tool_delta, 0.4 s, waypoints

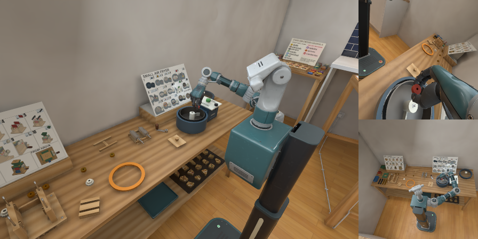R 152 621 1097, 0 100 0, -57 0 -82, 19, tips 15 29 124, 24 64 126, 6 61 125, -10 42 56, -22 41 51. Base. Camera 815, 3 55 83, 100 -5 0

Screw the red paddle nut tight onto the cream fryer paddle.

R454477532501499500485t501512497i499493498m500496498r500500500l501500500
